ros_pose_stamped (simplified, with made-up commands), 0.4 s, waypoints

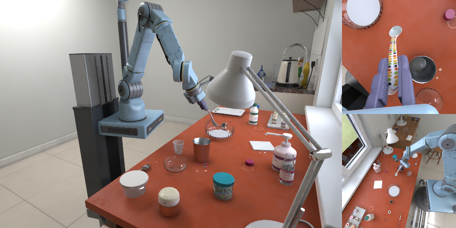R 500 -170 221, 42 36 -83, 69 -72 4, 13. Base. Camera 603 -1033 446, -27 92 -28, 96 28 -2
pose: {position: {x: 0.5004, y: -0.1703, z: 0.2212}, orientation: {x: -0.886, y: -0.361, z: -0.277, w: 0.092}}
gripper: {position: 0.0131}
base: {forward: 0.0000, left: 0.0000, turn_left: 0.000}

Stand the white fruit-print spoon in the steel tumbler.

pose: {position: {x: 0.4893, y: -0.2124, z: 0.2408}, orientation: {x: -0.915, y: -0.320, z: -0.237, w: 0.062}}
gripper: {position: 0.0087}
base: {forward: 0.0000, left: 0.0001, turn_left: 0.000}
